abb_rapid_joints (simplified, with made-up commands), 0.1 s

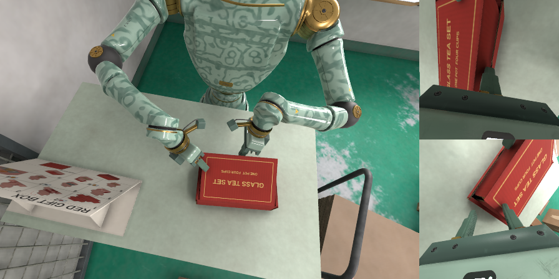R joints 86 25 -82 86 114 -80 -71, 539 -22 124, 4 45 -89, 47 78 41, 57. L joints 63 35 -59 120 95 -119 23, 468 115 116, 29 -15 -94, -96 -8 -28, 0. Torso joints 308. Base. Camera 754 41 771, -43 -7 -90, -22 97 4
T_ROB_R: MoveAbsJ [86.1,25.4,-82.4,85.9,113.8,-79.9,-71.5], v10, fine, tool0;
T_ROB_R: g_MoveTo 56.9;
T_ROB_L: MoveAbsJ [62.8,35.1,-59.2,119.7,94.8,-118.7,23.3], v10, fine, tool0;
T_ROB_L: g_MoveTo 0.0;
Set_torso [308.3];
Set_base [0.0,0.0,0.0];

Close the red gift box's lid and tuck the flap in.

T_ROB_R: MoveAbsJ [86.5,23.4,-84.3,83.4,116.4,-83.8,-71.7], v100, fine, tool0;
T_ROB_R: g_MoveTo 56.4;
T_ROB_L: MoveAbsJ [64.5,38.2,-57.2,121.5,101.9,-117.7,23.3], v150, fine, tool0;
